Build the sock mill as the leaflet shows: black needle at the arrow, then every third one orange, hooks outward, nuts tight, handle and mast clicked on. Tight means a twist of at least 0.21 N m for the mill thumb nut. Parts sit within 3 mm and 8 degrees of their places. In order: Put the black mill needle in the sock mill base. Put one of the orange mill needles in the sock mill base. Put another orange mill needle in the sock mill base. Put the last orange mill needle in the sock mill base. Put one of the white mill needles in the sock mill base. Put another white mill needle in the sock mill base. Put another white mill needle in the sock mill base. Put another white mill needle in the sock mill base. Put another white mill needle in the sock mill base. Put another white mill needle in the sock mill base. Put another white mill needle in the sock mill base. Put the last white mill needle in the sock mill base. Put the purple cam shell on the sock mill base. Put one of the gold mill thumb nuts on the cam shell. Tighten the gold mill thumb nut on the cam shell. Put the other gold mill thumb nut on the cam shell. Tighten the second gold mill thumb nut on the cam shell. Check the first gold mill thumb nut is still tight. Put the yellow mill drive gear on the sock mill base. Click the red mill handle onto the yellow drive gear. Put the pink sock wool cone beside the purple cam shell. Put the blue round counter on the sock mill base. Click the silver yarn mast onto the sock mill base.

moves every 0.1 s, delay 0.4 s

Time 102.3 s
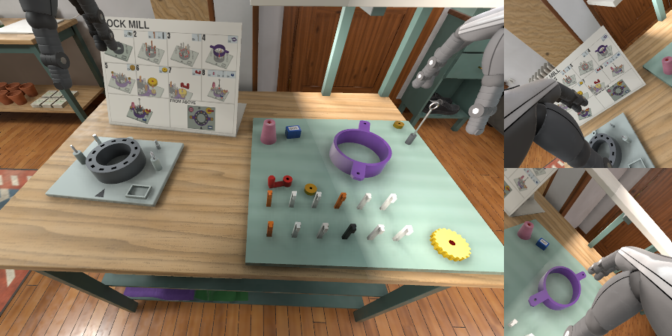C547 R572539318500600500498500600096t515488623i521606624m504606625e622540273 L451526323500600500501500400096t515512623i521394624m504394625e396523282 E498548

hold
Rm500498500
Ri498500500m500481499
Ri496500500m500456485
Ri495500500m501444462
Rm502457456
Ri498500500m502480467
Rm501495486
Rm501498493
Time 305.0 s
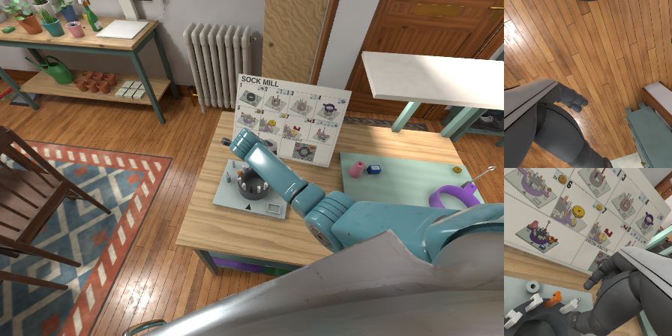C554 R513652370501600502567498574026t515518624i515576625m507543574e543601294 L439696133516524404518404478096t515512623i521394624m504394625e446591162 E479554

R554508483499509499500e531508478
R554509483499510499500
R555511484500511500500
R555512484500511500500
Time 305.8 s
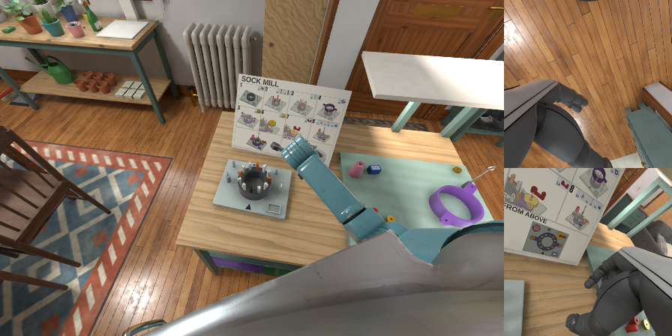C554 R553653359501600502581498559029t515517624i515577625m507543574e570608280 L439696133516524404518404478096t515512623i521394624m504394625e446591162 E479554

R547510486500506499500
R540509488500504499500
R532507490500503500500
R524505493
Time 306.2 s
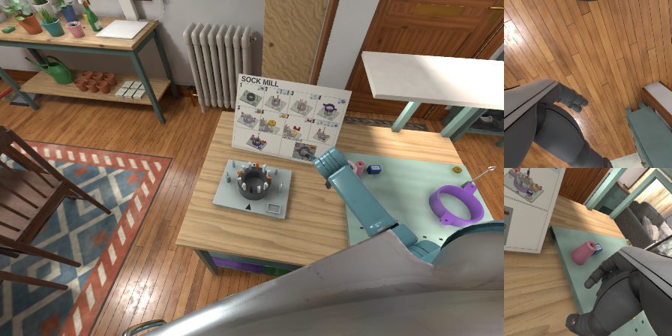C554 R576658352501600502589498546029t515517624i515577625m507543574e582607271 L439696133516524404518404478096t515512623i521394624m504394625e446591162 E479554

R513503496
hold
hold
R500500500
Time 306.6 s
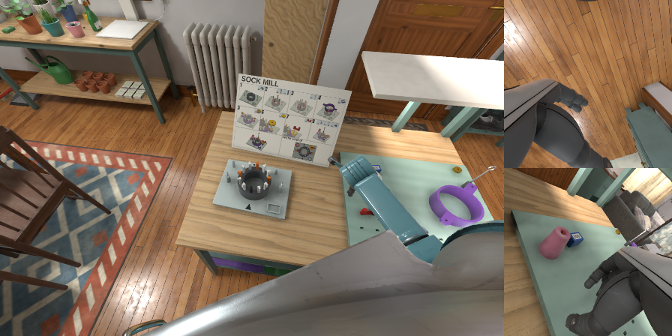C554 R594661346502600501592498539029t515517624i515577625m507543574e590605265 L439696133516524404518404478096t515512623i521394624m504394625e446591162 E479554

hold
L500502500
Re503504500 L500506500e499505501
R500499500e504508500 L500510500e499510500
Re504512500 L500513500e499513500
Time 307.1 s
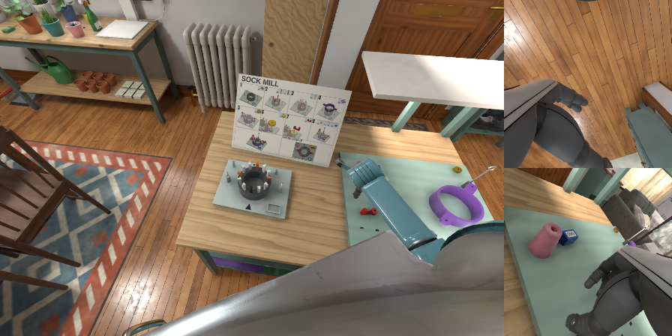C554 R597662345502600501592498539029t515517624i515577625m507543574e591604264 L439696133516524404518404479096t515512623i521394624m504394625e446591162 E479554

Re504514500 L500515500e499515501
Re505516501 L500518500e499517501
Re505517501 L500519500e499519502
Re505517502 L500519500e499519502
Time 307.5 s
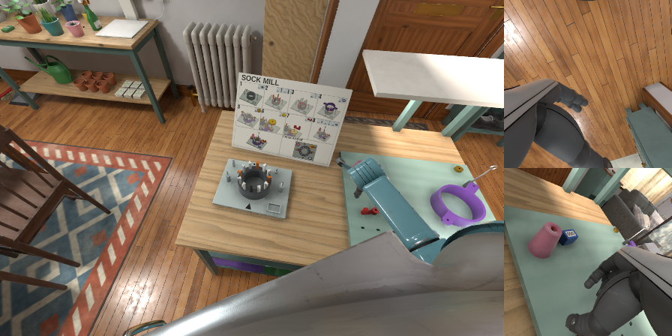C554 R597661345502600501592498539029t515517624i515577625m507543574e592604264 L439697133516524404518404479096t515512623i521394624m504394625e445592162 E479554

R500500500e504516502 L500518500e499518502
Re504515502 L500517500e498516502
Re503512502 L500515500e498514502
R500501500e502510502 L500512500e499511502
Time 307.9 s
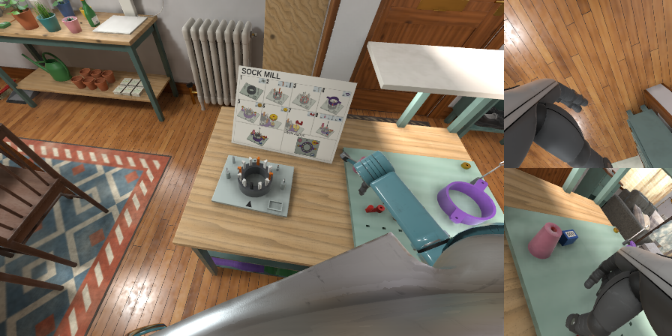C554 R595653341502600501592498539029t515517624i515577625m507543574e592604260 L437698129516524404518404479096t515512623i521394624m504394625e443592159 E479554

Re501506502 L500508500e500507501
hold
hold
hold
